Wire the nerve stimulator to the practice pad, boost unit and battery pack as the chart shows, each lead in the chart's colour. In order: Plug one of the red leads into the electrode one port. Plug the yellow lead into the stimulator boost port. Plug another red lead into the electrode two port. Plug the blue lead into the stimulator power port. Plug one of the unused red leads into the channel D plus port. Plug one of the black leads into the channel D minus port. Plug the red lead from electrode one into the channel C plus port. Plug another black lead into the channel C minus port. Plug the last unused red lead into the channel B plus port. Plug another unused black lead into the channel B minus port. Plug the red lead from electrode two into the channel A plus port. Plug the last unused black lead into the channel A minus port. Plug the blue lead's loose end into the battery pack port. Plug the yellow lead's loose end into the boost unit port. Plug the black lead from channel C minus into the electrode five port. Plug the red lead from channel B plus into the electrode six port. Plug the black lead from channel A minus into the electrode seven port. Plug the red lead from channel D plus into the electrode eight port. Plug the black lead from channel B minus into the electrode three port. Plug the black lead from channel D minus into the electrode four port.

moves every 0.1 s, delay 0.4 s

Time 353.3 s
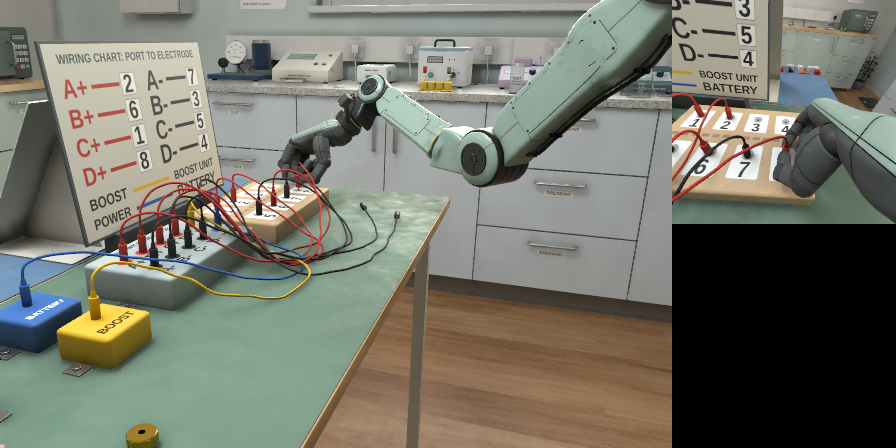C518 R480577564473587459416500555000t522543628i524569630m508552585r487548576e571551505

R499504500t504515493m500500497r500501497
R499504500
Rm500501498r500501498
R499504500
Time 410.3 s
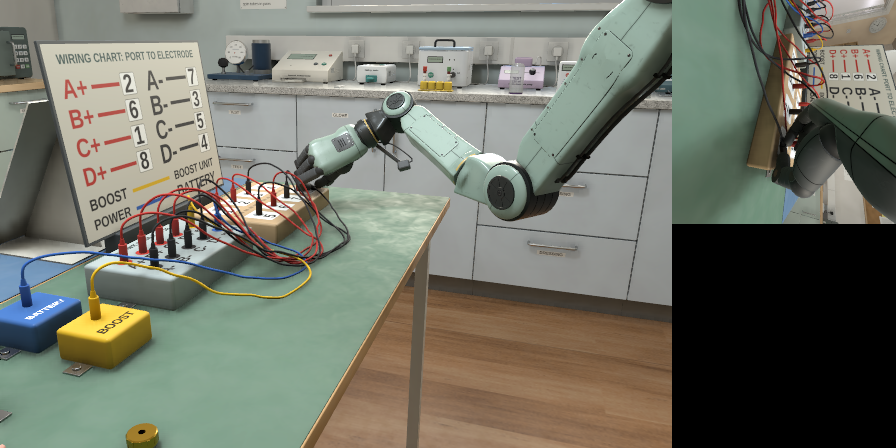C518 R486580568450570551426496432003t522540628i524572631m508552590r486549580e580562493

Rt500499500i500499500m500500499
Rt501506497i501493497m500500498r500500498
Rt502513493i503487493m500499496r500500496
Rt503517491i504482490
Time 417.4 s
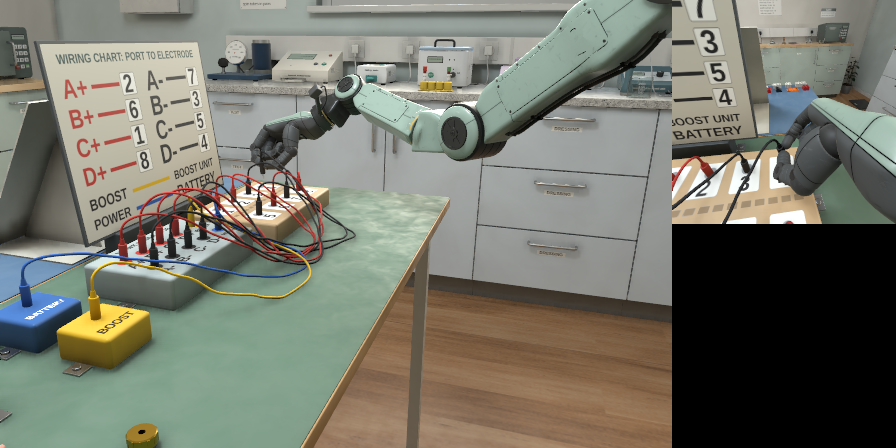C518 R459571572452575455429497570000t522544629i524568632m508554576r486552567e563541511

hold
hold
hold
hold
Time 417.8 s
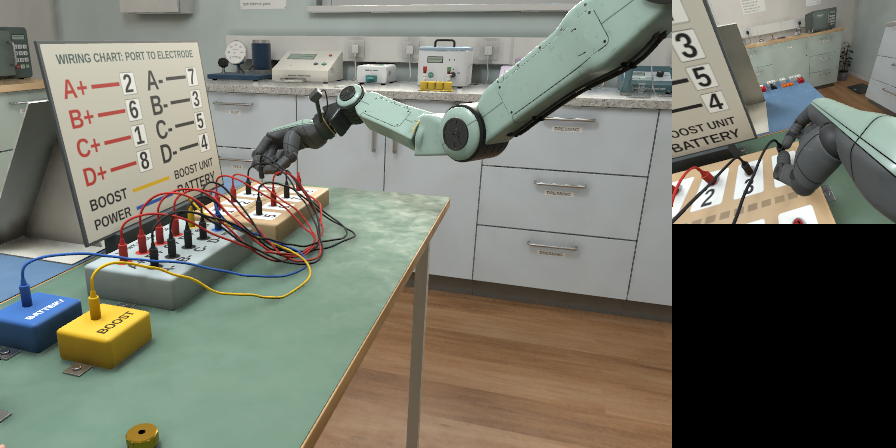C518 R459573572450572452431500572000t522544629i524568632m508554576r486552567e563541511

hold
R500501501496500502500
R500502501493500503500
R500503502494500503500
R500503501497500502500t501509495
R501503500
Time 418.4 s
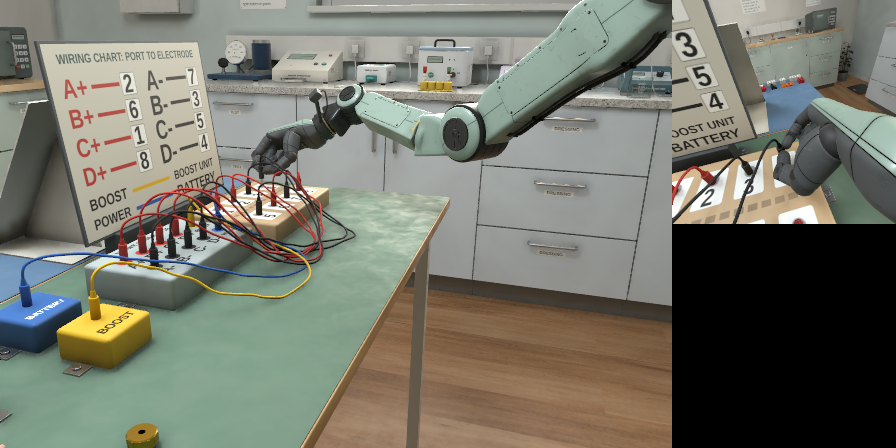C518 R459573572449571451431500572000t522544629i524568632m508554576r486552567e563540512

R500502499
R500503499
R500505500
R500505500
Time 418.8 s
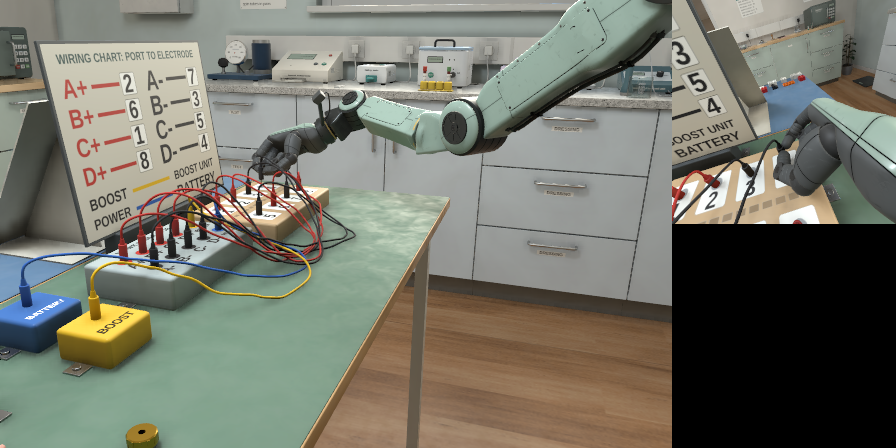C518 R459574572447566447431503572000t522544629i524568632m508554576r486552567e563539513

R500504500
R500504500
R500505500
Rt501511494i502490495
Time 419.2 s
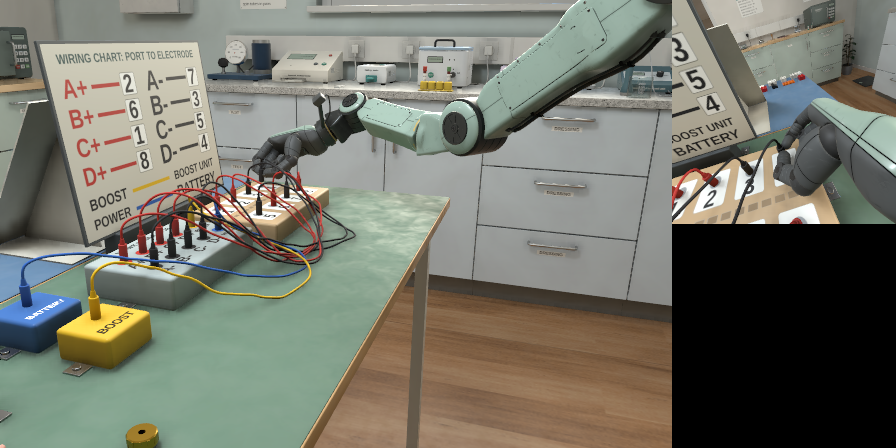C518 R459575572447566447431503572000t522544629i524568632m508554576r486552567e563539513

Rt501513493i502489494
Rt501514492i502487492
Rt501516491i503486491
Rt502518490i504484490
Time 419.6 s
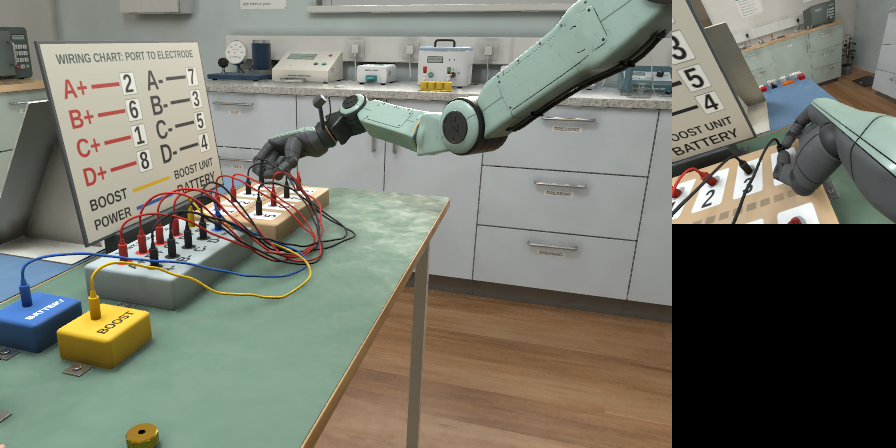C518 R459576572447566447431502572000t522544629i524568632m508554576r486552567e563538513

Rt502518489i504483489
hold
R500504499500500499500
R500505499
R499506499
R499507499500500499500
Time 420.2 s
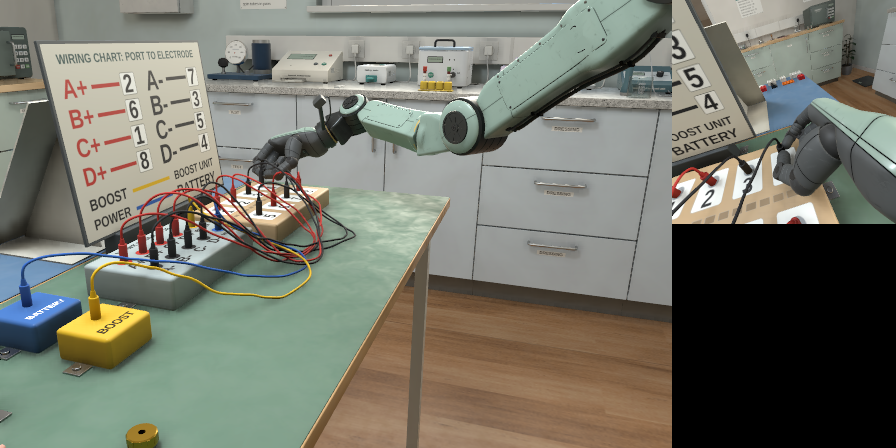C518 R459576572447566447431502572000t522544629i524568631m508554576r486552567e563538513

R499507499501500499500
R500507499
R500509499501500498500
R499510499
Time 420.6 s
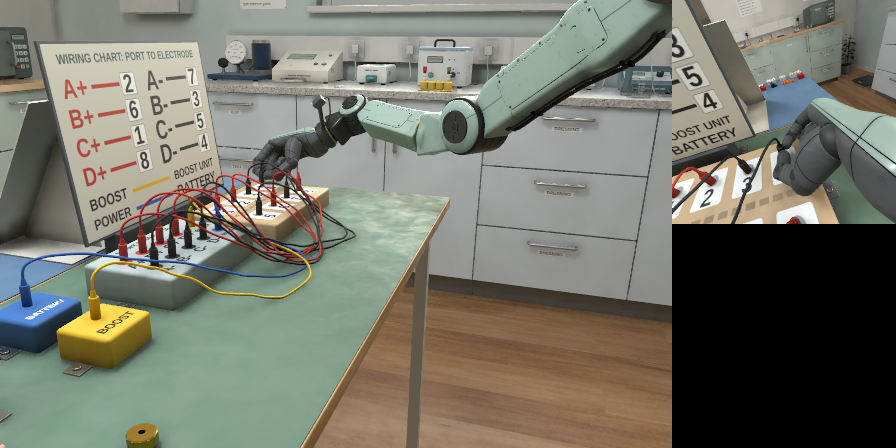C518 R459577572448567447431503572000t522544629i524567631m508554576r486552567e563538514

R499511498501500498500
R499512498501500498500
R499513498501500498500
R499515498501499498500
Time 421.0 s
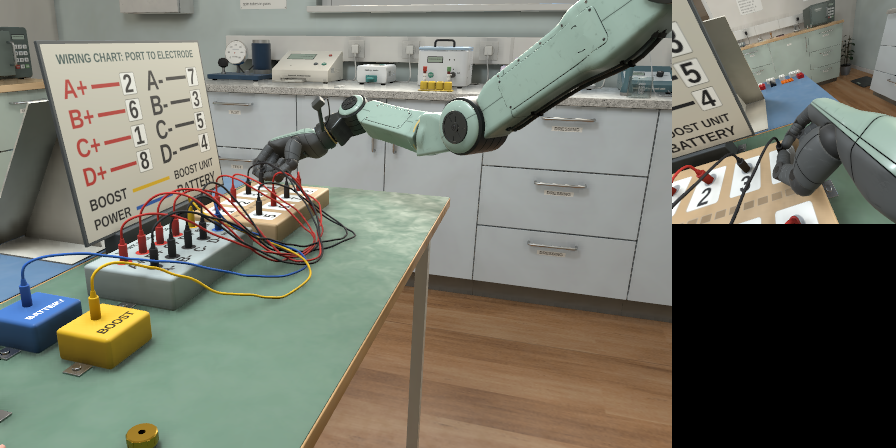C518 R459578573448568448431503572000t523544629i524567631m508554576r486552567e563538513

hold
R498511498500500498500
hold
Rt502512495i502489495r500499501
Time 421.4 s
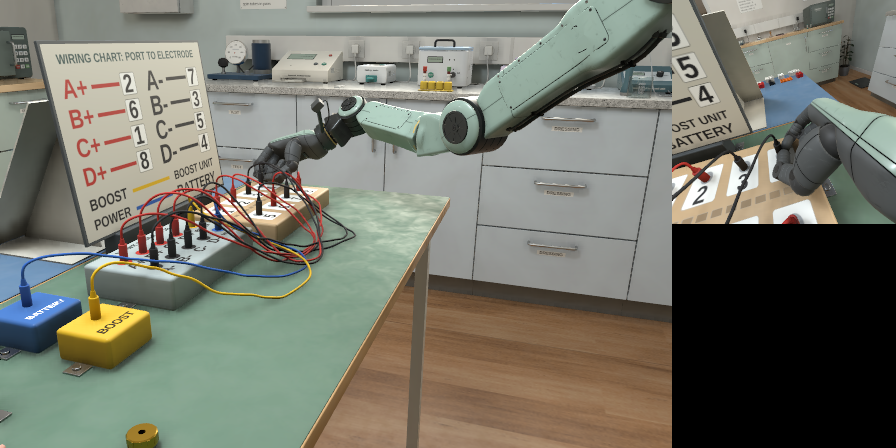C518 R460579573450570449431502572000t523544628i525567630m508554576r486552567e562538513

Ri502488494
Rt502511495i502489494
R499501498t501504497i500496497m500499504r500499503
R501500500t500493502i498506501m500498509r500497508
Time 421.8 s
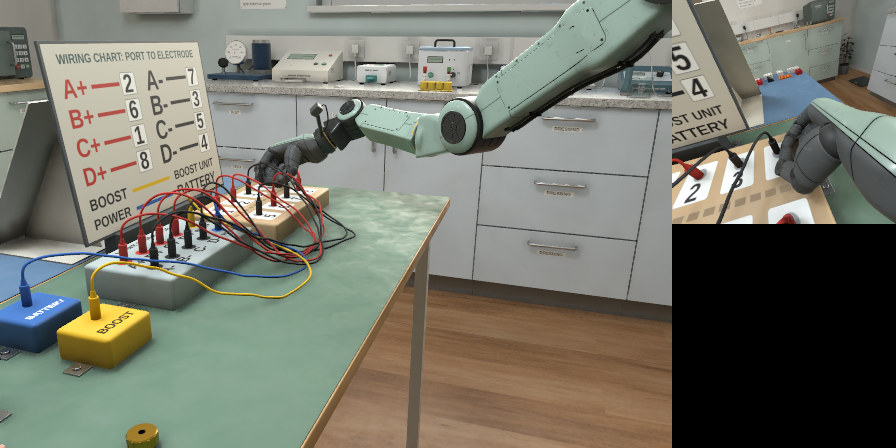C518 R460582573450571450431503572000t522550625i526563628m508554576r486552567e562538513

R502499501t500487504i498512502m500499508r500499508
R501497502502500499500t500488504i498511502r500499507
R499495501506500496500t500491502i499507501m500500503r500499505
R499494499509500493500t500497499m500500505
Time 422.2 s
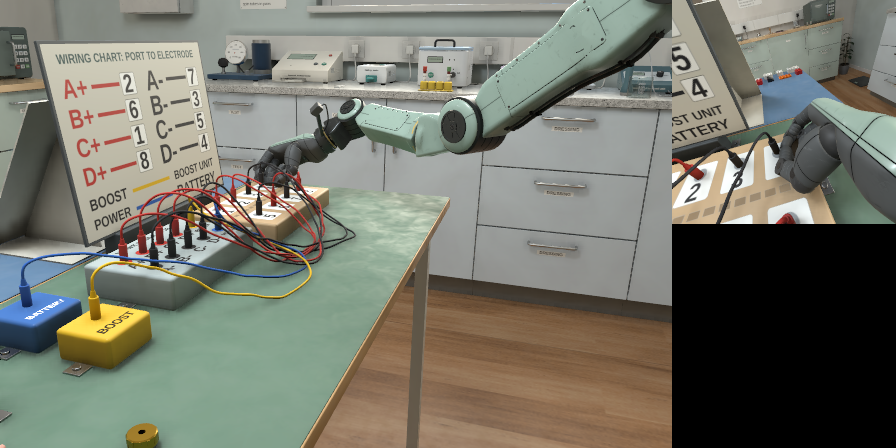C518 R460581573451571449431503572000t522549626i525564629m508553580r486550571e562538514

R499493498509500492500t500499499m500499504
R498493497509499492500m500500503
R496494496508499493500
R495496494506500495500
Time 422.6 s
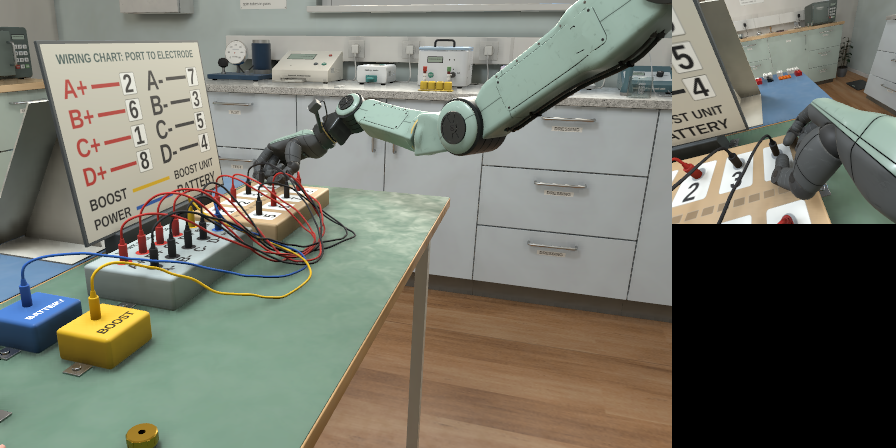C518 R460579574456578456431501572008t522537629i524576630m508552588r486548579e562539512

R495499493504500497500
R497501494
R497502495
R498502497
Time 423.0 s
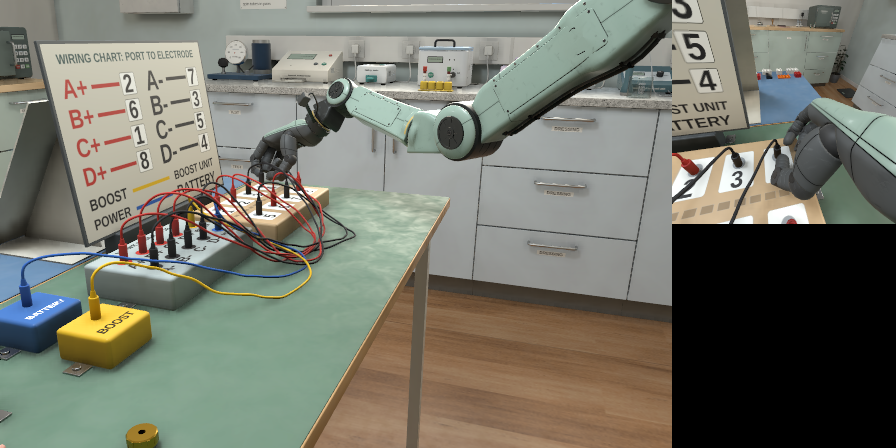C518 R459577573463586464431500572008t522537628i524576630m508552590r486548580e559540509

R499502498
hold
hold
hold
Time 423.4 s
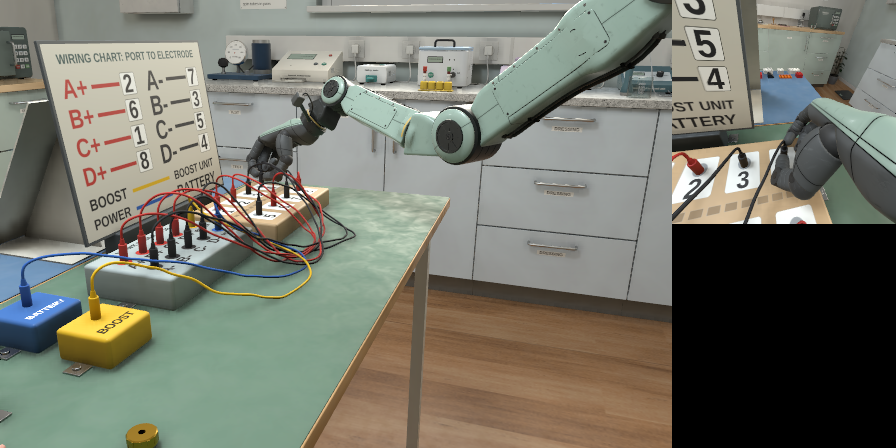C518 R458577571464587466431500572008t522537629i524576630m508552590r486548580e559541507

hold
Rt500502500i500498500
Rt500505500i501495500
Rt500504500
R500501499i501495500
Rt500496500i500495500
Rt500496500i500495500
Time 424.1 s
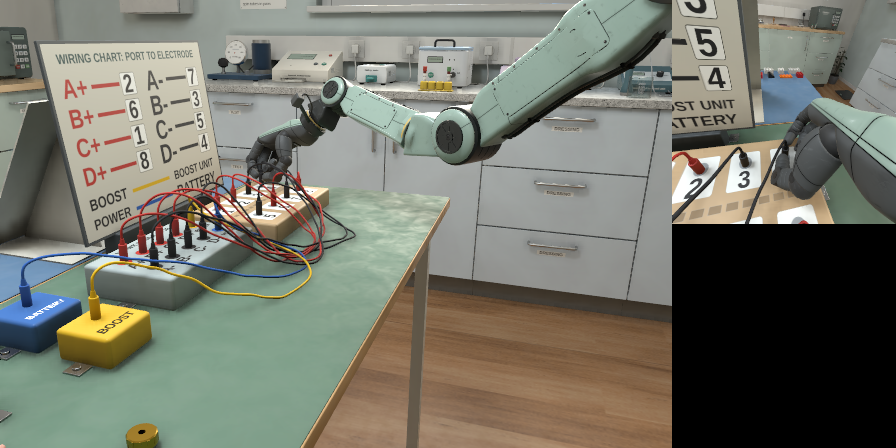C518 R458577571464587466431500572005t522539628i524574631m508552590r486548580e559541507

Rt500500499i500499499
Rt501509497i501494496m500500497r500501498
Rt501515494i502489493m500499496r500500496
Rt501514494i502488493
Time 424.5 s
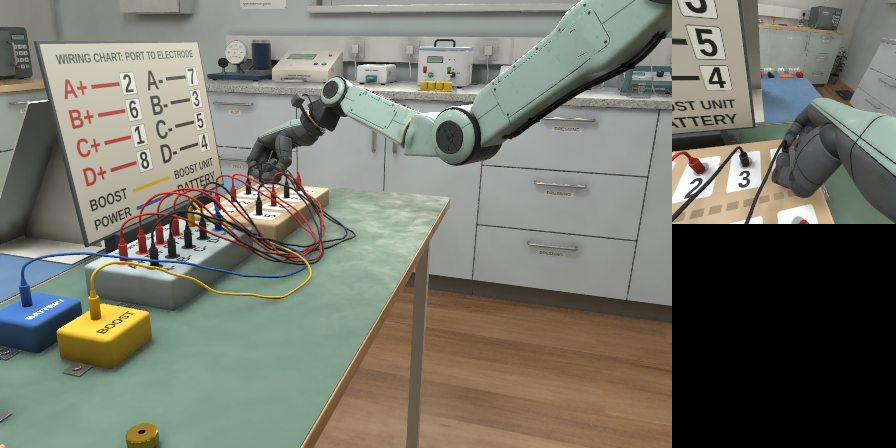C518 R458578571464587466431500572004t522537629i524568631m508552590r486548580e559541507

Ri503487492m500500496r500500496
R501501499t502514493i503485491m500500496r500500497
Rm500500496r500500497
Rt503515493i501484490m500500496r500501497
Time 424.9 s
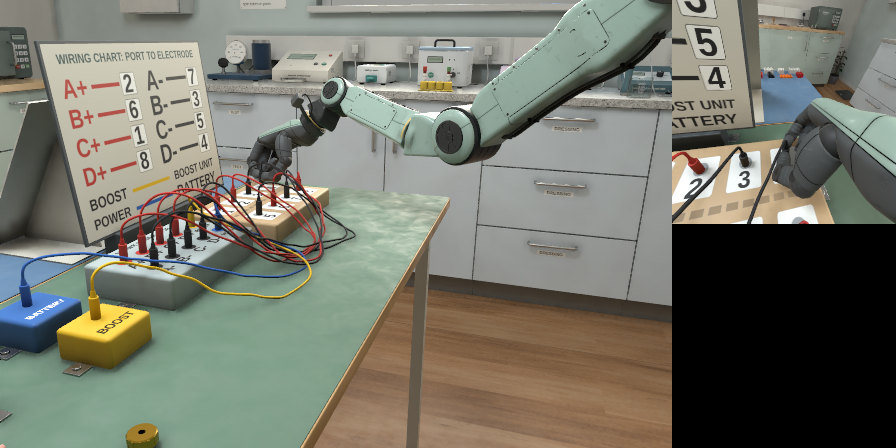C518 R458578571464587466431500572000t522542627i524568630m508551586r486548576e559541507

R500502500m500500496r500501497
R500503500
R501505499m500501497r500501497
hold
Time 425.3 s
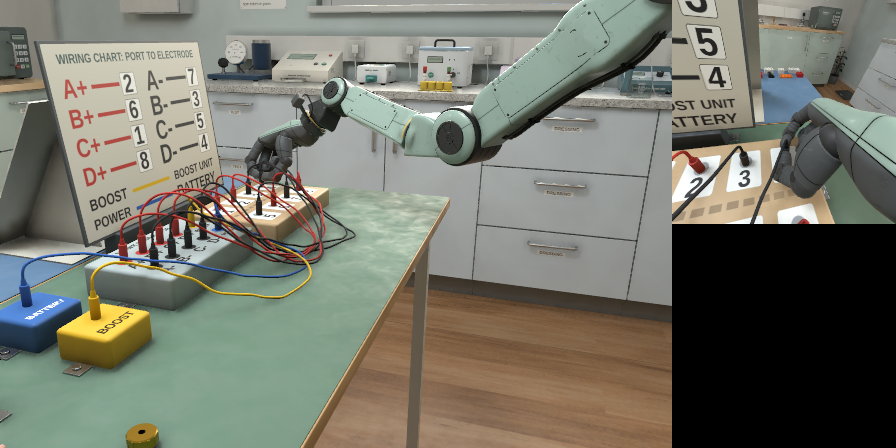C518 R458578571464587466431500572000t521542627i526567630m508552581r486549572e559542507

R501506499
Rm500501499r500502499
hold
R501506500
R501507500
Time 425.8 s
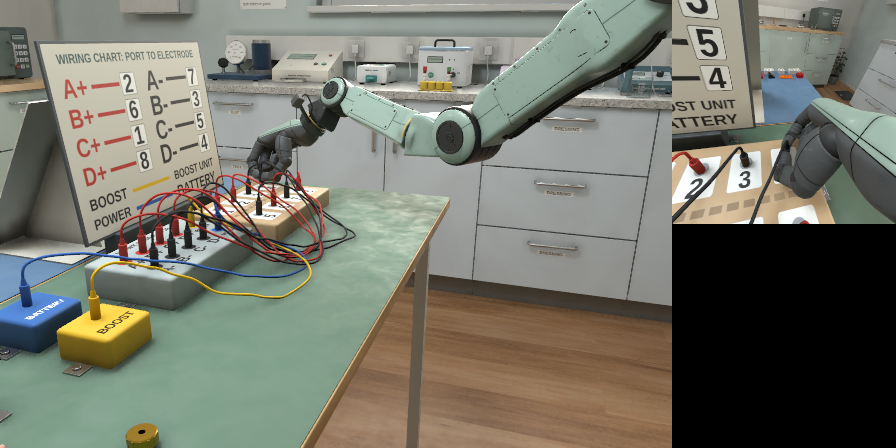C518 R458578571463587466431499572000t521542627i524568631m508553577r486550568e559542507

R501509499
R501512499
R502514498
R502515498
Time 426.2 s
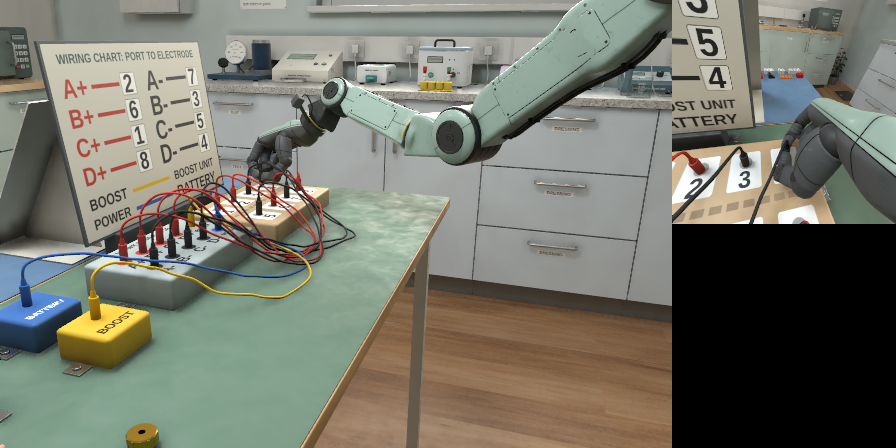C518 R458578571463587466431499572000t521542627i524568631m508554576r486552567e559541507

R502516498
R502516498
hold
hold
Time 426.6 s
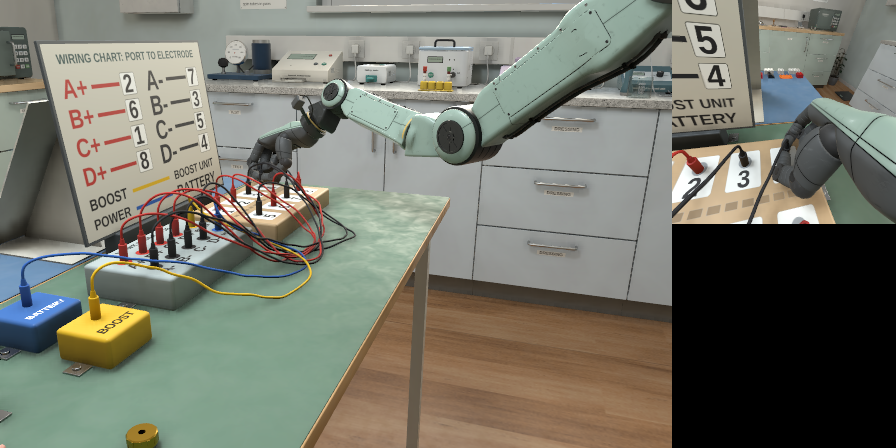C518 R458579571463587466431498572000t523542627i524568631m508554576r486552567e559542507

R501506499t501510497i502488494
R500500499t500502499i500497499
R501498500t500499500i500501500
R502497502
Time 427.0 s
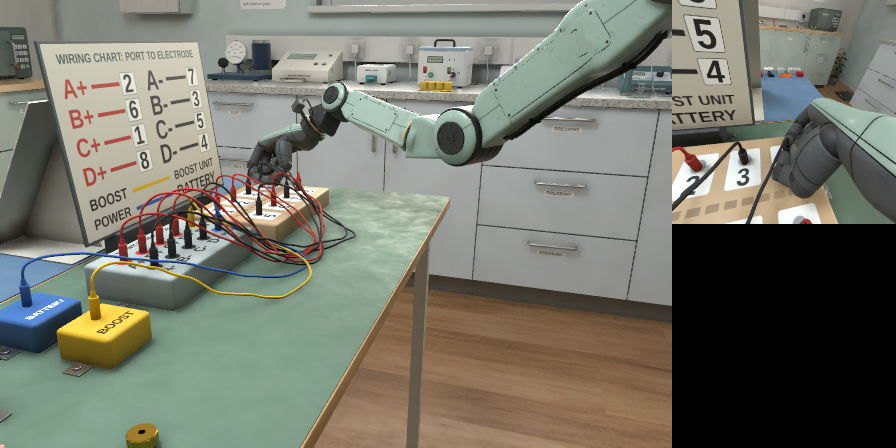C518 R458580571463587466431498572000t523542627i524568630m508554576r486552567e559542507

R505495505t500499499i500501499
R508492507t500499499i500501499
R510485509t500496500i499504500
R511475509t500492501i499509500m500499505r500498505
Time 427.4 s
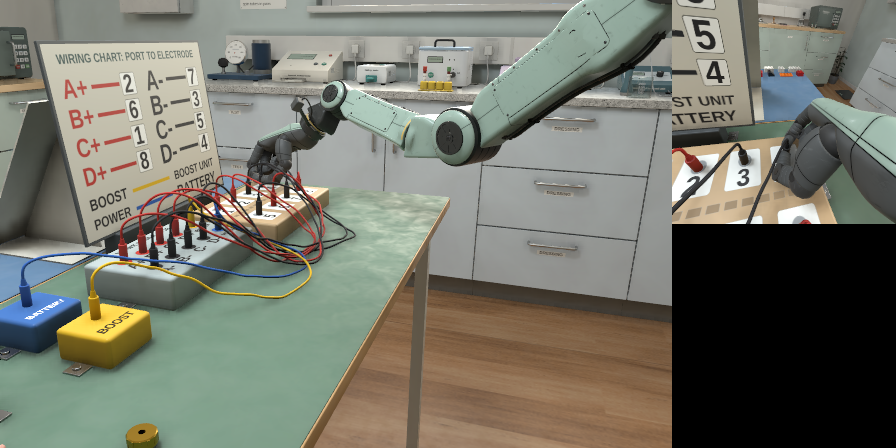C518 R458579571464587466431500572001t523541627i524569631m508554576r486552567e559542507

R512461507t500491501i499511500m500500507r500499506
R513450505t499489502i498512500m500500507r500499506
R520446508i499508500m500500507r500499506
R530451513m500499506r500498505
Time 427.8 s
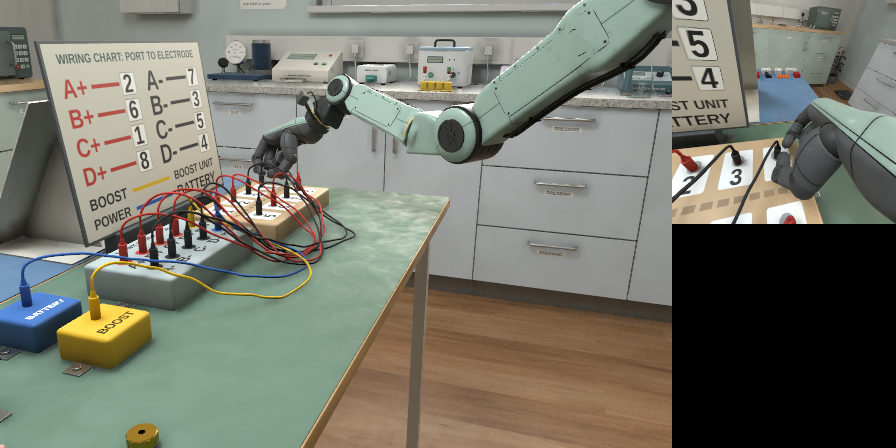C518 R462574575464587466431499572006t523538627i524572630m508554576r486552568e561540510

R541463520t500499500r500498504
R549474525t500501500m500500502
R550481526
R546483524r500500501
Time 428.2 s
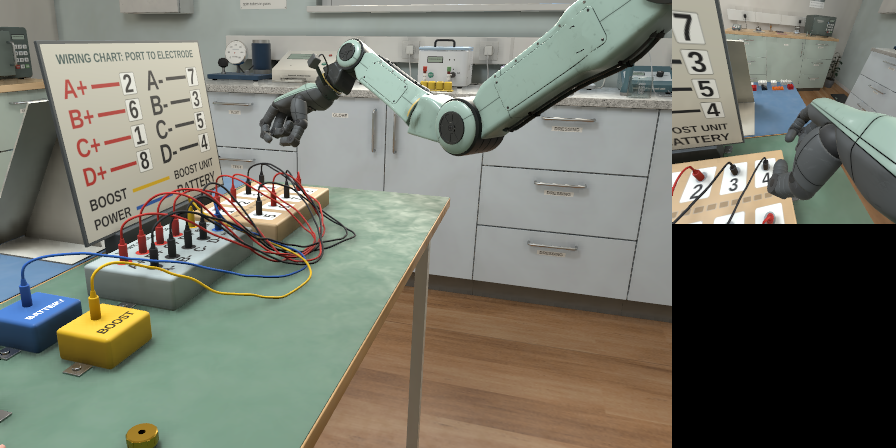C518 R471550579463587466431499572024t522526629i522585630m508553587r486549577e563537515

R536487519
R525491513
R512496506
hold
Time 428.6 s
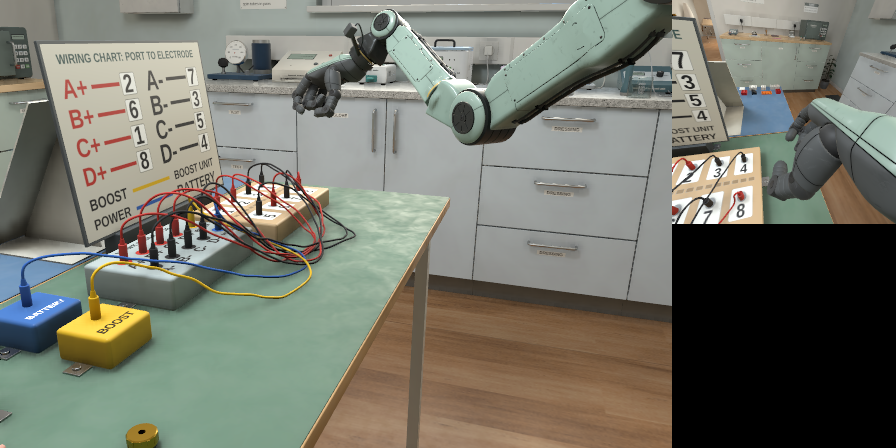C518 R490541589463587466431499572023t522526629i522586630m508553589r486548579e572534523

hold
hold
hold
hold
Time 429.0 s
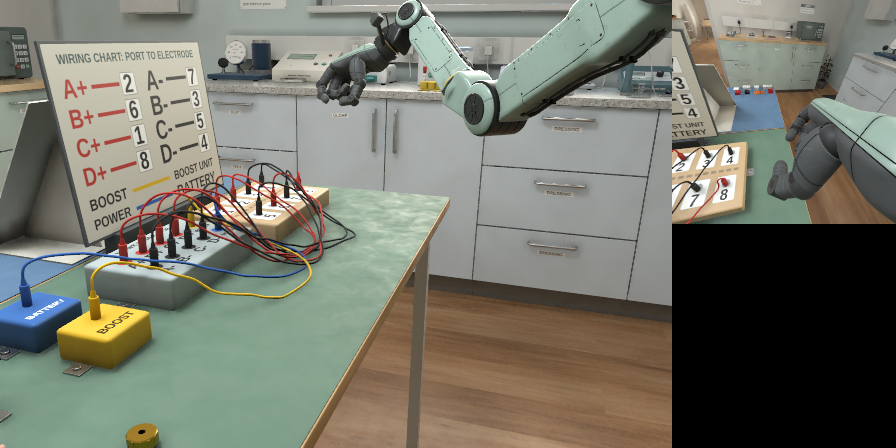C518 R499538595464587466431499572023t522527629i522586630m508553589r486548580e575532526

hold
hold
hold
hold
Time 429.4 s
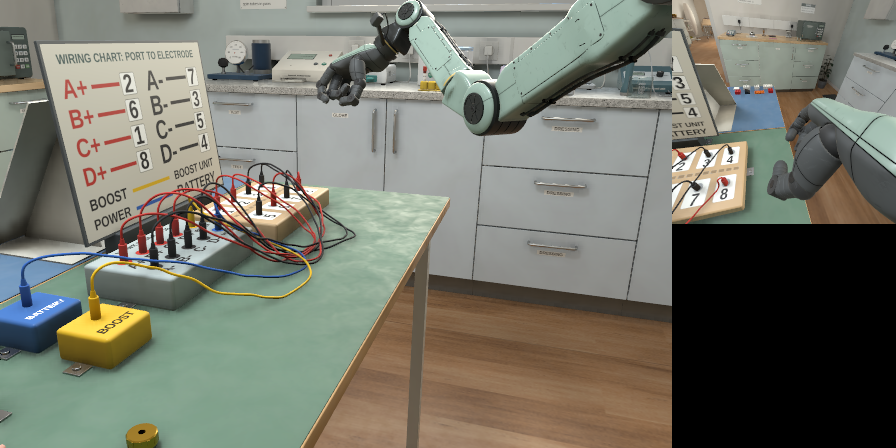C518 R499538595464587466431500572023t522527629i522586630m508553589r486548580e575532526

hold
hold
hold
hold
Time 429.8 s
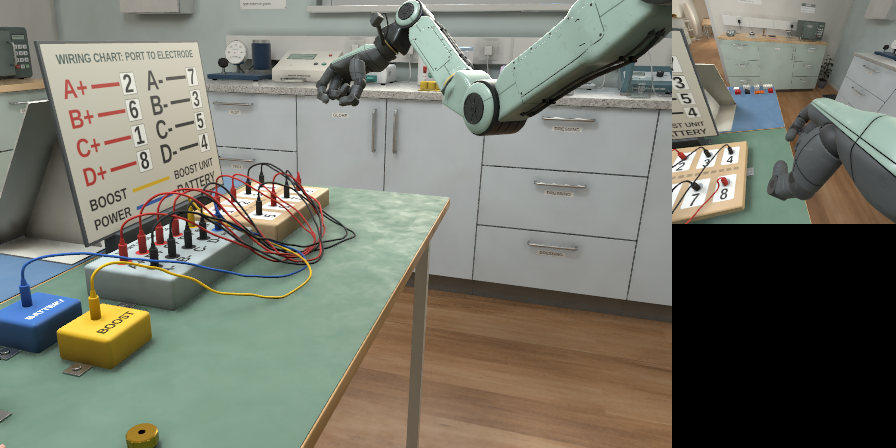C518 R499538595464587466431500572023t522527629i522586630m508553589r486548580e575532526

done
